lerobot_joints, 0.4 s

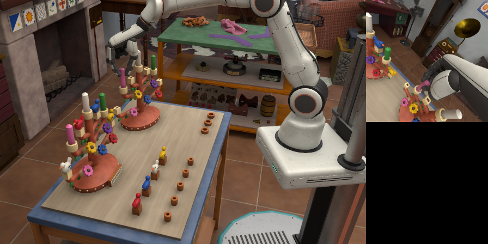R joints 35 25 81 16 49 -55, 691 -328 295, 5 4 -100, 99 -14 4, 9, tips 21 51 177, 34 82 178, 9 81 177, -14 61 79, -32 59 72. Torso joints 531. Base. Camera 668 1028 879, -14 -84 -52, -99 15 3
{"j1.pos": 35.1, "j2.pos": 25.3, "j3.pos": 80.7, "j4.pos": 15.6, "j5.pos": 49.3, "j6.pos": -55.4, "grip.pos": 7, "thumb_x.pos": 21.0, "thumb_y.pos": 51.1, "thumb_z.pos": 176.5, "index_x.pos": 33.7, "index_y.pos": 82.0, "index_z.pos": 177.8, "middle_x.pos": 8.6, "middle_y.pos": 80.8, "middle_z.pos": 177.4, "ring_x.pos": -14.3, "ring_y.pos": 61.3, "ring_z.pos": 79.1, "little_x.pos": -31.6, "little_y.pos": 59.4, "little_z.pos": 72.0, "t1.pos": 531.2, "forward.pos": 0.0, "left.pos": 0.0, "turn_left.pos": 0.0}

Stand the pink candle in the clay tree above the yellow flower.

{"j1.pos": 35.1, "j2.pos": 26.0, "j3.pos": 81.9, "j4.pos": 16.9, "j5.pos": 47.6, "j6.pos": -56.1, "grip.pos": 0, "thumb_x.pos": 25.0, "thumb_y.pos": 68.1, "thumb_z.pos": 171.5, "index_x.pos": 31.7, "index_y.pos": 71.0, "index_z.pos": 173.8, "middle_x.pos": 8.6, "middle_y.pos": 74.8, "middle_z.pos": 175.5, "ring_x.pos": -14.7, "ring_y.pos": 60.9, "ring_z.pos": 79.5, "little_x.pos": -31.0, "little_y.pos": 59.3, "little_z.pos": 72.0, "t1.pos": 530.6, "forward.pos": -0.1, "left.pos": 0.2, "turn_left.pos": 0.0}
